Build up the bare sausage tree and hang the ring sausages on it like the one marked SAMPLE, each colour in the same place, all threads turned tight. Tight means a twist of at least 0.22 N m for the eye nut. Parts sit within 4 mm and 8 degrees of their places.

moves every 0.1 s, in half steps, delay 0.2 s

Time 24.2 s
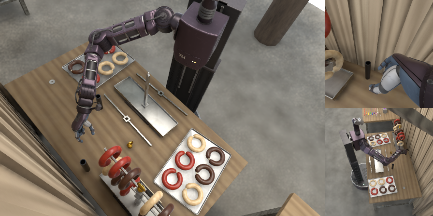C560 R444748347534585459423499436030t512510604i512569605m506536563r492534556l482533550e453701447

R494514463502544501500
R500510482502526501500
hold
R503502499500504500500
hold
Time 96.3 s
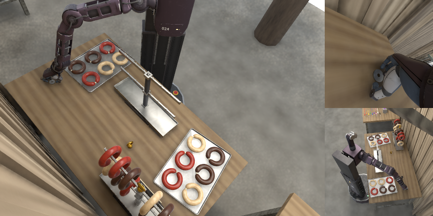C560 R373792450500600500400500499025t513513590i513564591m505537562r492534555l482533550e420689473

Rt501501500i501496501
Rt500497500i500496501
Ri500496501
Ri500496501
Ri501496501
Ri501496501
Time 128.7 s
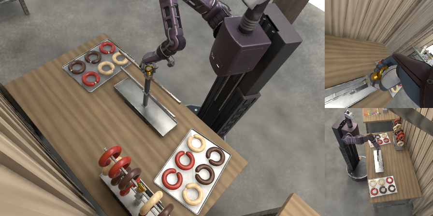C560 R509711418499600491401501511020t513521604i520553605m506555605r491536547l482535543e522630475

Rt500488500i500516500m500514500l500499502
Rt500492500r500499506l500499505
Ri499503500r500499503l500499504
Rr500500502l500500502
Rr500500502l501500501
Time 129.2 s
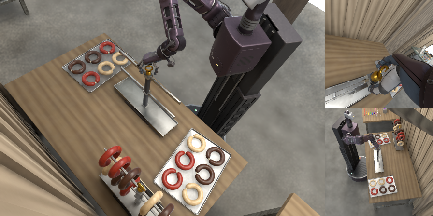C560 R509711418499600491401500511050t512508604i520571605m506571605r491534551l482534547e522630474

Rt500501500l501500501
R501494498l501499502e505492498
R501484498r500500502l500500501
R504470497l500500501
R504454497
R503442499e532458516
R503436499e545448514
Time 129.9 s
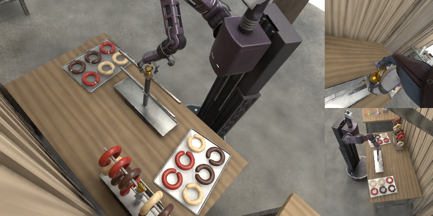C560 R509708418499600492401500511050t512508604i520571606m506571605r491534555l482533550e524628475

R504440497e541454512
R504458497e526474511
R501476498e512488508
hold
hold
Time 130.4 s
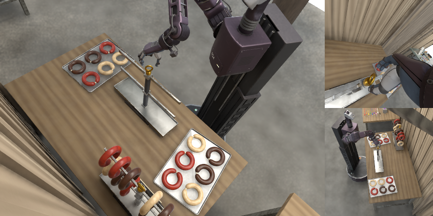C560 R509695418499600491401500511050t512508604i520571606m506571605r491534555l482533550e532619478

hold
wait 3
R504502497
hold
hold
hold
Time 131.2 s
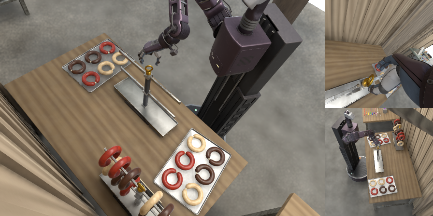C560 R509694418499600491401500511050t512508604i520571606m506571605r491534555l482533550e532618479

hold
Rt500498500i500502500m500501500r500499501
Rt500492501i499508501m499506501r500496510l501499503
Rt500486500i498513500m499512501r499509534l501500521
Rt500484499i498513499m498516500r498533545l498520539
Ri499510498m498513499r498556534l493549534
Rr499542515l494550516
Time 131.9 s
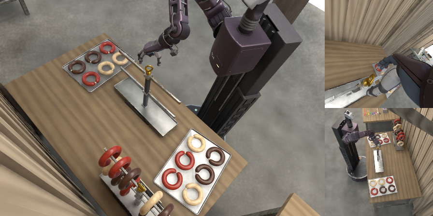C560 R509694418499600491401500511070t512498605i519582606m505579606r491534579l483530563e532618478

Rr500523501l496536496
Rm500501500r500511498l500511496
Rt500509501i499495501m500494500r500499498l500496502
R501498498500496500500t500515501i499488501m500488500r500492499l500495502
R503496499500490500500i500487501m500488500r500490499
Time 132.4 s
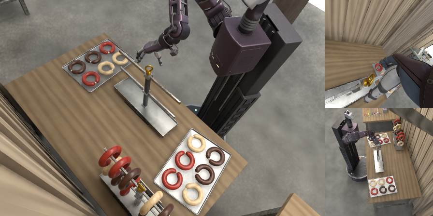C560 R509694418499600491401500511080t512490603i518589604m503590605r489587603l477583588e532618479

R505492498500474500500t500505500i500491500m500494500r500496500l500497501
R507488499502456501500t500502500m500495500r500496500
R508482502502442501500t500505500i500500499m500499500
R510480503502436501500t500510500i500498500m500498500e503514569
R513480502502436501500t500503500i500499500e505516568
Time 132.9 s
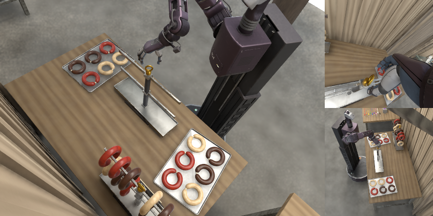C560 R510693418500600492400500496059t513503604i518574606m503577605r490577602l476577591e532619483

R513480500502434501500t500497500m500498500l501499501e504520563
R510484498501434503500e499528558
R508488497501436503500l500499500e497530550
R506496496501438503500e493534539
R505502496501440503500
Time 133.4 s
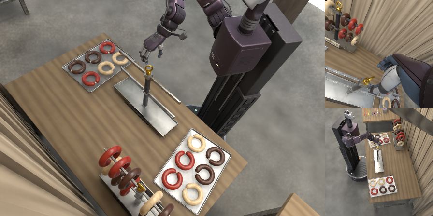C560 R512689418503600494419499441055t512506605i518573605m503574605r490575602l477574592e532624498

R501508494501442503500
R501512494501444503500
R500514491501446503500
R500516491501446503500
R499516493503446504500
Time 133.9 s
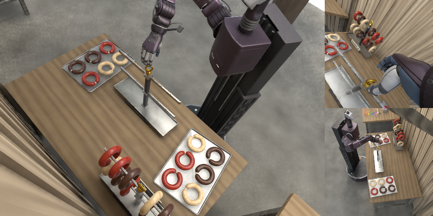C560 R512690418504600496455498411055t512505604i518573605m503574605r490575602l477572592e529632505

R499516493503446504500e475542496
R499516493500444504500e475542492
R500516491500442504500
R501512494502440505500
R503510495503444504500
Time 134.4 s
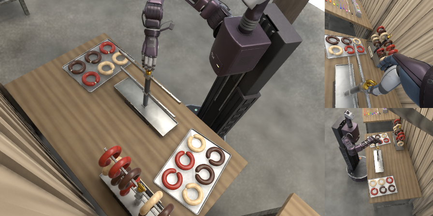C560 R512693416503600498493499400055t512505604i518573605m503574605r490575602l477572592e523643505

R502506496501460503500
R501502498501478503500
hold
hold
R504500497500500500500
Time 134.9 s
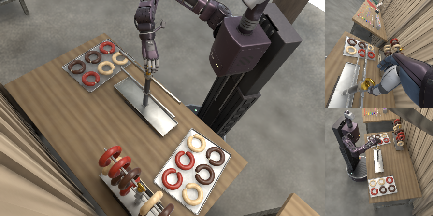C560 R511695416500600500531500405055t512505604i518573605m503574605r490575602l477572592e518650501

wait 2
R504510497
R502520496
R503532495
R502536492e496510495
R504534488
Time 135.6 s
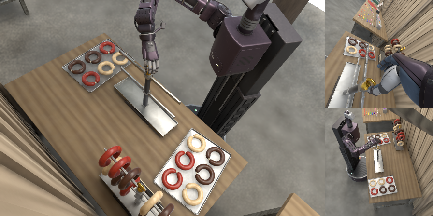C560 R512697415500600500531500405055t512505604i518573605m503574605r490575602l477572592e518651501

R505524487
R514514487
R523506490
R526500484
R523500478
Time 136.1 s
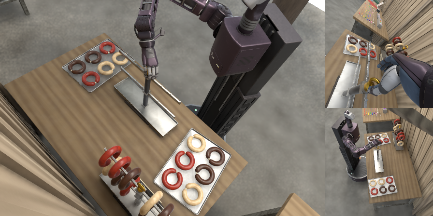C560 R512704413500600500531500405055t512505604i518573605m503574605r490575602l477572592e517653499

R513500471
R505500469
R496498469t501505500
R487498473t501506500
R479500480t499507500
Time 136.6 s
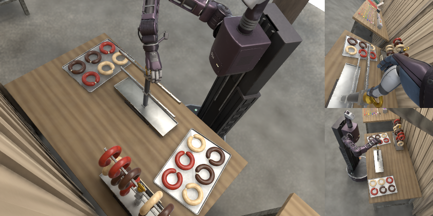C560 R516704409500600500531500405060t512500604i518573605m503574605r490575602l477572592e516652495

R471500490t497506500e496504487
R468502501e497506496
R469502511t494501500e500508509
R476502521t494497500e502512519
R484500528t495495500e504508522
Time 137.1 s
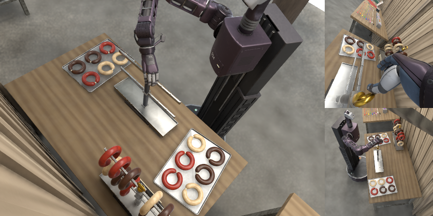C560 R511704405500600500531500405051t516510604i518573605m503574605r490575602l477572592e514653491

R497500532t498493500e507502526
R509500531t500493500
R518500525t502492500
R527500518t503493500
R531500509t505494500
